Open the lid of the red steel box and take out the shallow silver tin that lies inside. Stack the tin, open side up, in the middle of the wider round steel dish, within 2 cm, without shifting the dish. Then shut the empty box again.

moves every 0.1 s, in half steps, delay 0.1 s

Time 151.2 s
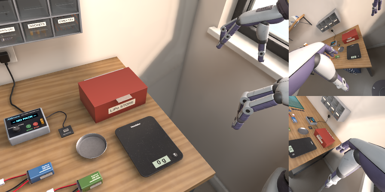C543 R582594407501600500417501555106t516488636i528615637m506616638r482616634 L567580319500600500583500444106t517512636i528385637m506384638r482384634

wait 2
Rr501490502
Rr504459498
Rr506431479
Rr505431459
Rr503457464
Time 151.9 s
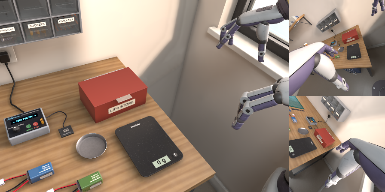C543 R582594407501600500417501555106t516488636i528615637m506616638r486576632 L567580319500600500583500444106t517512636i528385637m505384638r482384634

Rr501481473
Rr500494486
Rr500497492
R488508499502500504500t500506501i499494501m500494500
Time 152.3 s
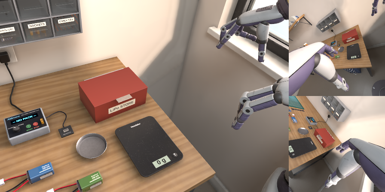C543 R582594407501600500417501555106t516488636i528615637m506616638r489532592 L567580319500600500583500444106t517512636i528385637m506384638r482384634

R472522499506502508500t500511501i499489501m500488500
R453538497512504510500t500512501i499488500m500488500
R437550497515506515500t500512500i499490500m500488500
R427558498517506520500t500511500i499490500m500488500
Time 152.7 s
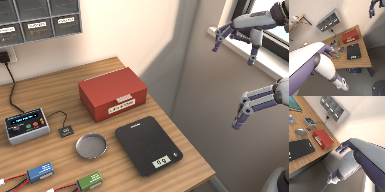C543 R576599407496600505418494556091t517498637i527605638m505606638r489531589 L567580319500600500583500444106t517512636i528385637m505384638r482384634

R424560497518506522500t500512500i499489500m500488500
R421562496517506520500t500512500i499490500m500488500
R421562496517506520500t500511500i499490500m500488500
R421564496517504520500t500510500i499489500m500488500
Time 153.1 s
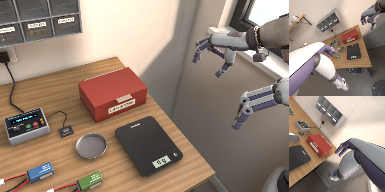C543 R559612407483597518423475558064t517511637i526592638m506591638r489531589 L567580319500600500583500444106t517512636i528385637m505384638r482384634

R423562495517502520500t500509500i499488500m500495500
R426560496516502521500t500508500i499494500m500495500
R422566498516502521500t500503500i500496500m500496500
R420566499516502521500t500499500m500499500
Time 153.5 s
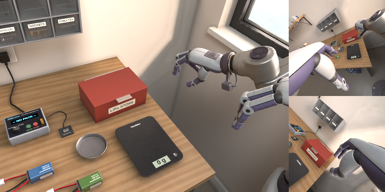C543 R542625406470590531429457556041t517523637i525579638m505581638r489531589 L567580319500600500583500445106t517512636i528385637m506384638r482384634

R420566499517502523500t500503499i500496499m500497499r500500498
R421564501516500526500t500502500i500499500m500499500r500500499
R420566501516500526500
R422562502515500524500i500501500r500500501
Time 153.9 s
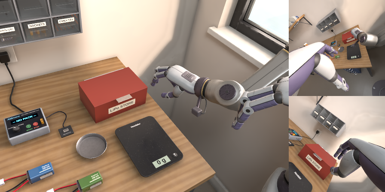C543 R524640407456580542438440551036t517525637i525577638m506578638r489531587 L567580319500600500583500445106t517512636i528385637m506384638r482384634

R424562501517500523500
R432556504516500521500
R442548506511500517500
R455536508509500513500
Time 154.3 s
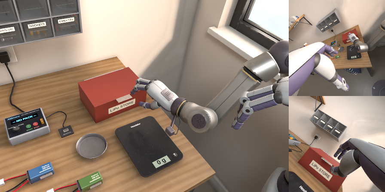C543 R508652408444566550449425543036t517525637i525577638m506578638r489531588 L567580319500600500583500445106t517512636i528385637m506384638r482384634

R466526504507500510500
R479516502504500507500
hold
hold
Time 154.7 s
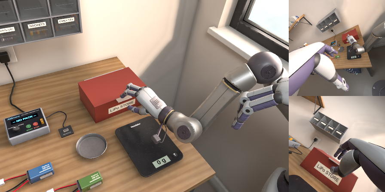C543 R500659409440559553455419539036t517525637i525578638m506578638r489531588 L567580319500600500583500444106t517512636i528385637m506384638r482384634

hold
R499500503
R491504518500498500500
R483504532
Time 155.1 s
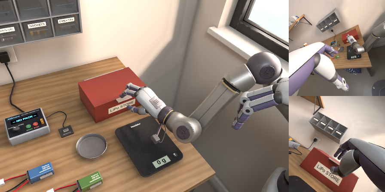C543 R499658409439559553456419539036t517525637i525578638m506578638r489531588 L567580319500600500583500444106t517512636i528385637m506384638r482384634

R479498533
R484484526
R490472516
R497462506
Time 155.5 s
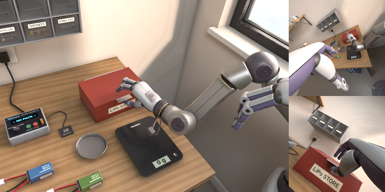C543 R495657416439559553455419539036t517525637i525578638m505578638r489531588 L567580319500600500583500444106t517512636i528385637m505384638r482384634

R497446506
R494430510501500502500
R486422521
R479416533t500502499
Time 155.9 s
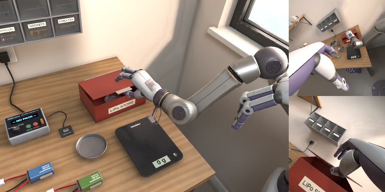C543 R494644418439558553456419538038t517524637i525578638m506578638r489531588 L567580319500600500583500444106t517512636i528385637m505384638r482384634

R472416546t500503499
R469424552
R463430562503500501500
R457442565t499503500
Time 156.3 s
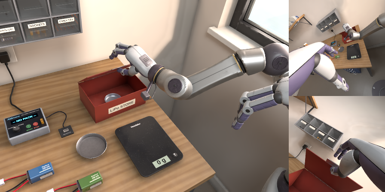C543 R487627428439559553456419538037t517524637i525578638m506578638r489531588 L567580319500600500583500445106t517512636i528385637m505384638r482384634

R455454569
R454464572
R458478567
R464488557502498504500
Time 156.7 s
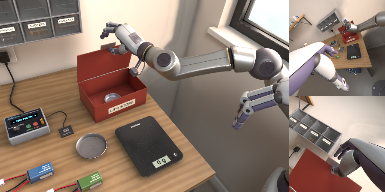C543 R478617443439558553456419538035t516526637i525578638m505578638r489531588 L567580319500600500583500444106t517512636i528385637m506384638r482384634

R473498543
R479502529501500502500
R488502515t500499500
hold
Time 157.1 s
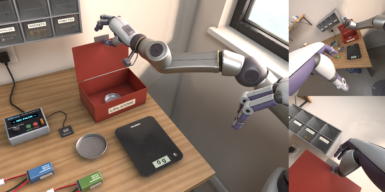C543 R472616451438557553456418537035t516527637i525578638m506578638r489531588 L567580319500600500583500444106t517512636i528385637m506384638r482384634

hold
hold
R506492490499498494500t500494500i501505500m500505500
R514486479495494487500t500489500i501511500m500511500
R522488468493490481500t500484500i501516500m500516500
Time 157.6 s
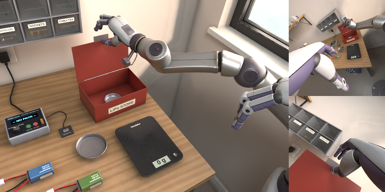C543 R472616451439559553455419537037t516525637i525578638m505578638r489531588 L567580319500600500583500444106t517512636i528385637m505384638r482384634

R523502463491488475500t500482500i502517500m500517500
R526514459490486472500t500481500i502518500m500518500
R523528463490486472500t501485501i502518500m500518500
R522540468490486472500t501488500i501511500
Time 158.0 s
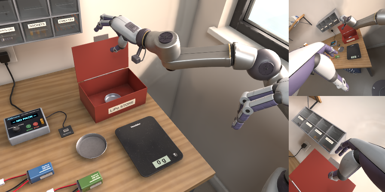C543 R478617443446572544438431537078t516505637i527599638m505599638r489531588 L567580319500600500583500444106t517512636i528385637m505384638r482384634

R518552475488488472500t500493500i501506500
R515560481488488472500i500502500
R510562485488488472500
R510566488489490474500
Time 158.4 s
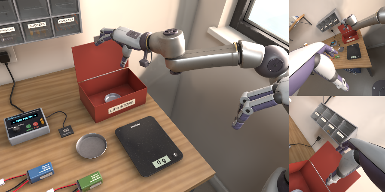C543 R482628437458585532422448535102t516492637i528611638m506611638r489531588 L567580319500600500583500444106t517512636i528385637m505384638r482384634

R509570491490490476500t500499500
R508574494488490477500
R508578494488490477500
R507582492488492477500
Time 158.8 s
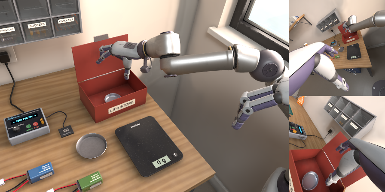C543 R485643434472593521412466532104t516491637i528611638m505611638r489531588 L567580319500600500583500444106t517512636i528385637m506384638r482384634

R505582493488494477500
R503572494489496479500
R504564495489498483500
R504550498491500487500
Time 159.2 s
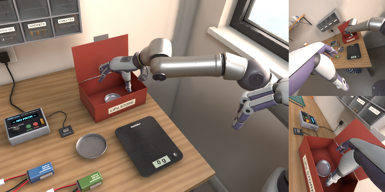C543 R487660432486598512406483530104t516491637i528611638m506611638r489531588 L567580319500600500583500444106t517512636i528385637m505384638r482384634

R502538499495500491500
R501520497497500495500
hold
hold
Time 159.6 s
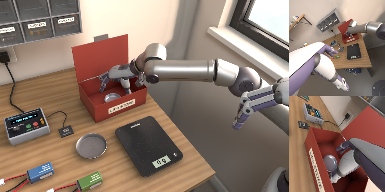C543 R487669431493600507405492530104t516491637i528611638m506611638r489531588 L567580319500600500583500444106t517512636i528385637m505384638r482384634

hold
hold
R498518501499502494500
R496536500498502488500
R496544497497500490500
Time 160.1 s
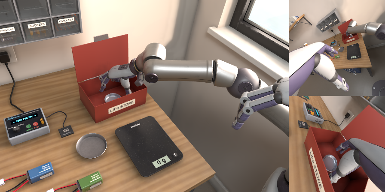C543 R487670431495600506405494531104t516491637i528611638m506611638r489531588 L567580319500600500583500444106t517512636i528385637m505384638r482384634

R499536498
R500528500
R499522498
R500510500
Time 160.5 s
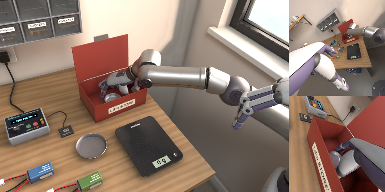C543 R487678431500600505405498531104t516491637i528611638m506611638r489531588 L567580319500600500583500444106t517512636i528385637m506384638r482384634

R500504500
Rt501502501i500499500m500499500r500500499
Rt501506502i500497501m500497500r500499496
Rt501510502i500495501m500495500r500498495
R498502501i500495501m500495500r500499495
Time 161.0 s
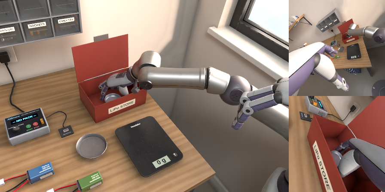C543 R487679431500600505405498531101t516492637i528610639m505609638r489530586 L567580319500600500583500444106t517512636i528385637m505384638r482384634

R498500501t500509502r500499495
Rt500507502i500498500m500498500r500499495
Ri500498500m500498500r500499495
Rr500499495
